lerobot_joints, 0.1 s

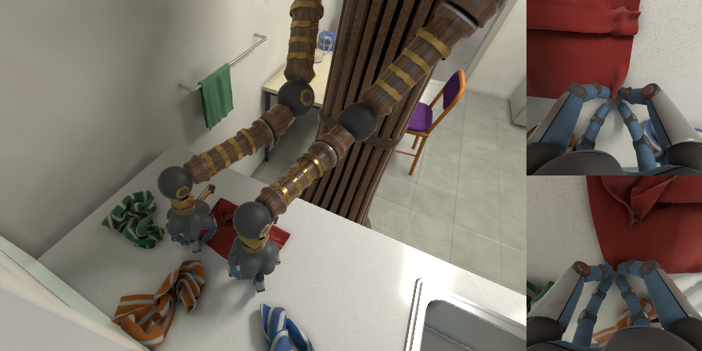R joints -38 37 59 65 -31 -87 -66, 737 -167 929, 0 0 -100, 61 80 0, 16, tips 0 -18 179, 22 0 179, -1 18 179, -20 0 179. L joints -42 31 42 66 -21 -90 -33, 707 45 928, 0 0 -100, -80 60 0, 26, tips 0 22 179, 24 0 178, 0 -25 178, -23 0 179. Torso joints 636. Camera 936 250 1701, -53 -40 -75, -61 79 0
{"right_j1.pos": -37.7, "right_j2.pos": 37.2, "right_j3.pos": 59.0, "right_j4.pos": 65.2, "right_j5.pos": -31.0, "right_j6.pos": -87.0, "right_j7.pos": -66.2, "right_grip.pos": 8, "right_thumb_x.pos": 0.0, "right_thumb_y.pos": -17.9, "right_thumb_z.pos": 179.1, "right_index_x.pos": 21.8, "right_index_y.pos": -0.2, "right_index_z.pos": 178.9, "right_middle_x.pos": -0.5, "right_middle_y.pos": 18.2, "right_middle_z.pos": 179.3, "right_ring_x.pos": -19.9, "right_ring_y.pos": -0.2, "right_ring_z.pos": 179.2, "left_j1.pos": -41.9, "left_j2.pos": 31.2, "left_j3.pos": 41.8, "left_j4.pos": 66.3, "left_j5.pos": -20.5, "left_j6.pos": -90.3, "left_j7.pos": -32.9, "left_grip.pos": 14, "left_thumb_x.pos": 0.0, "left_thumb_y.pos": 21.5, "left_thumb_z.pos": 178.5, "left_index_x.pos": 23.9, "left_index_y.pos": 0.1, "left_index_z.pos": 178.4, "left_middle_x.pos": -0.3, "left_middle_y.pos": -24.5, "left_middle_z.pos": 178.5, "left_ring_x.pos": -23.1, "left_ring_y.pos": -0.2, "left_ring_z.pos": 178.7, "t1.pos": 636.5}

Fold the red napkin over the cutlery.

{"right_j1.pos": -38.1, "right_j2.pos": 36.9, "right_j3.pos": 59.1, "right_j4.pos": 65.6, "right_j5.pos": -30.8, "right_j6.pos": -87.1, "right_j7.pos": -66.1, "right_grip.pos": 4, "right_thumb_x.pos": 0.0, "right_thumb_y.pos": -12.9, "right_thumb_z.pos": 179.1, "right_index_x.pos": 16.8, "right_index_y.pos": -0.2, "right_index_z.pos": 178.9, "right_middle_x.pos": 0.5, "right_middle_y.pos": 12.2, "right_middle_z.pos": 179.3, "right_ring_x.pos": -13.9, "right_ring_y.pos": -0.2, "right_ring_z.pos": 179.2, "left_j1.pos": -42.2, "left_j2.pos": 31.0, "left_j3.pos": 41.8, "left_j4.pos": 66.4, "left_j5.pos": -20.2, "left_j6.pos": -90.3, "left_j7.pos": -32.6, "left_grip.pos": 10, "left_thumb_x.pos": 0.0, "left_thumb_y.pos": 17.5, "left_thumb_z.pos": 178.5, "left_index_x.pos": 19.9, "left_index_y.pos": 0.1, "left_index_z.pos": 178.4, "left_middle_x.pos": -0.3, "left_middle_y.pos": -20.5, "left_middle_z.pos": 178.5, "left_ring_x.pos": -18.1, "left_ring_y.pos": -0.2, "left_ring_z.pos": 178.7, "t1.pos": 636.2}
